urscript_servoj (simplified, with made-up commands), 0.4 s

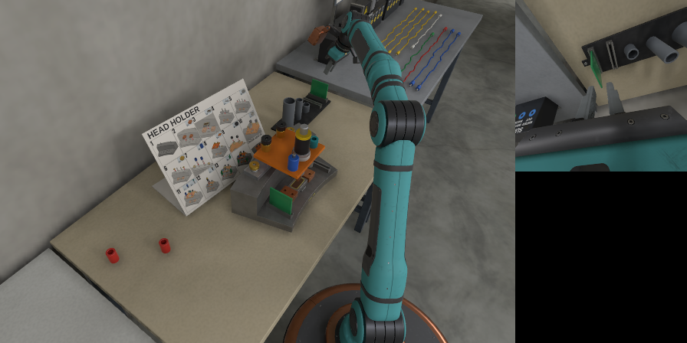R joints 20 26 67 16 74 -51, 937 -253 176, 31 17 -94, -48 88 0, 21. Base. Camera -211 488 949, 65 -24 -72, -35 -94 1
servoj([0.3460, 0.4591, 1.1608, 0.2797, 1.2856, -0.8895])
rq_move(207)
set_base([0.000, 0.000, 0.0000])

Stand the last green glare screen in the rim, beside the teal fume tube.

servoj([0.3519, 0.4900, 1.1938, 0.2854, 1.2182, -0.9112])
set_base([0.000, 0.000, -0.0003])
